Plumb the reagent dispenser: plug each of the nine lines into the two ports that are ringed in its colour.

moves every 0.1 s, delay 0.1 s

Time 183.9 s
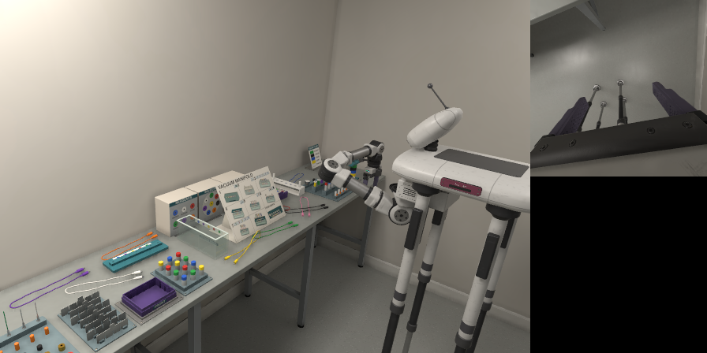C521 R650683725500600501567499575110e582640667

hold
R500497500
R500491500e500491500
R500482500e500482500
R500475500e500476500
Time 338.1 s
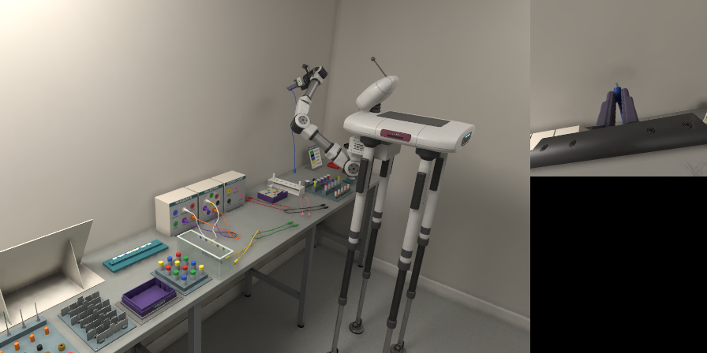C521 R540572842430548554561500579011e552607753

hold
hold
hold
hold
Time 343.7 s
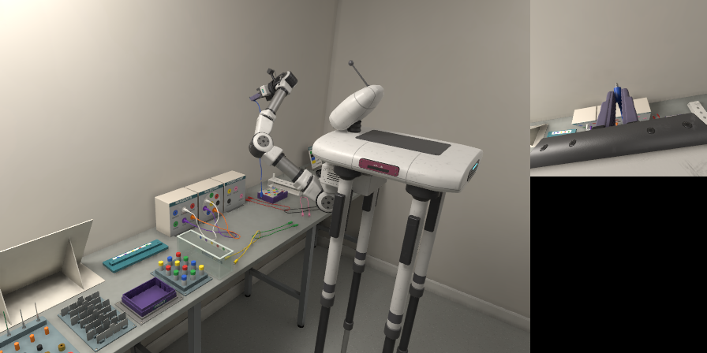C521 R488572729429548552559500580011e501607640

hold
hold
hold
hold
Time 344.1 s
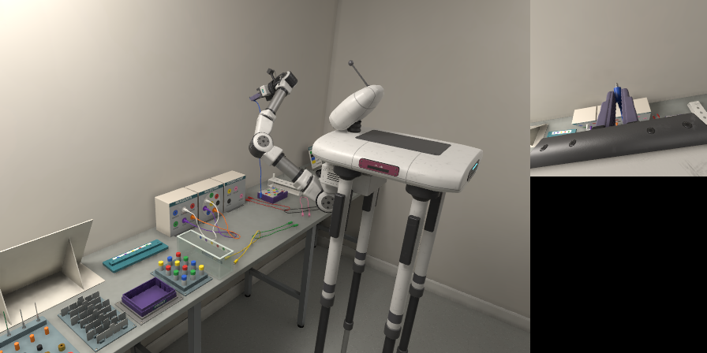C521 R488572729429548552559500580011e501607640

hold
hold
hold
hold
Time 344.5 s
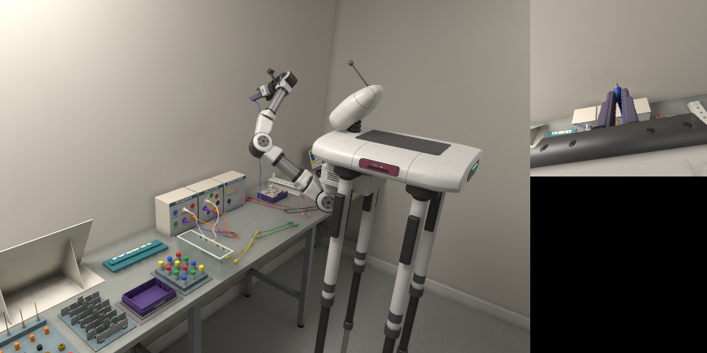C521 R488572729429548552559500580011e501607640

hold
hold
hold
hold
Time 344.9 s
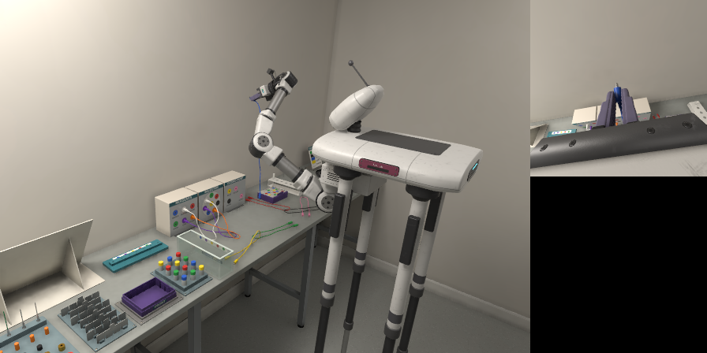C521 R488572729429548552559500580011e501607640

hold
hold
hold
hold
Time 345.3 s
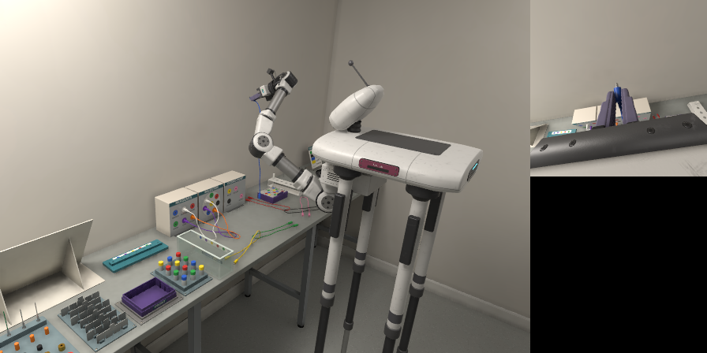C521 R488572729429548552559500580011e501607640

hold
hold
hold
hold
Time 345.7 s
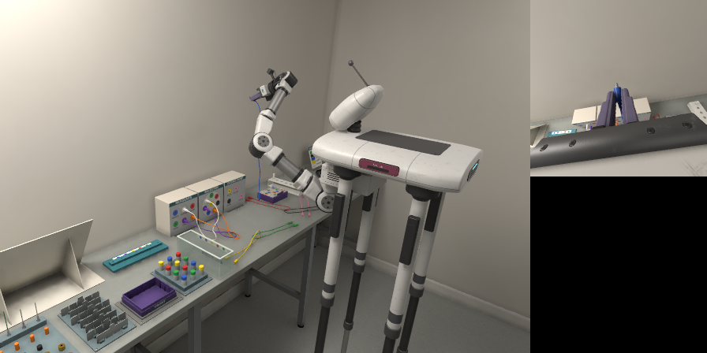C521 R488572729429548552559500580011e501607640

hold
hold
hold
hold
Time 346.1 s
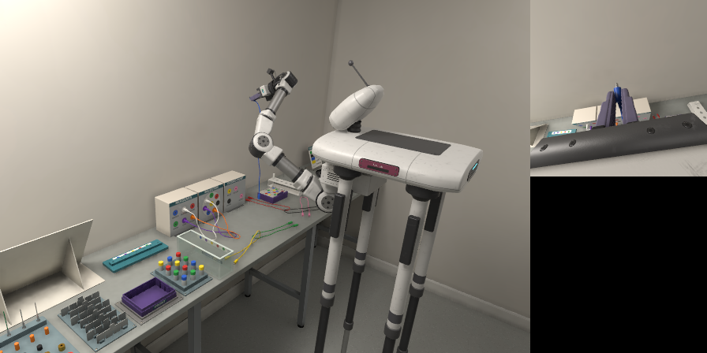C521 R488572729429548552559500580011e501607640

hold
hold
hold
hold
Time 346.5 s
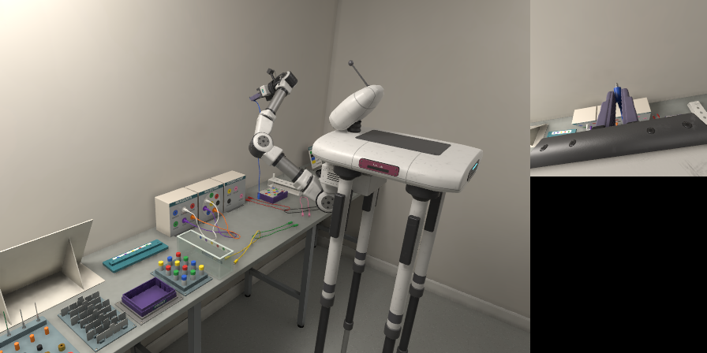C521 R488572729429548552559500580011e501607640

hold
hold
hold
hold
R501500500
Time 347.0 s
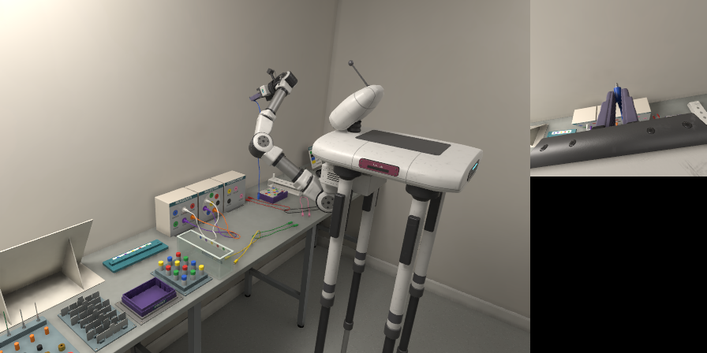C521 R488572729429548552559500580011e501607640

R502500501
R503501501
R502510500
R500522498
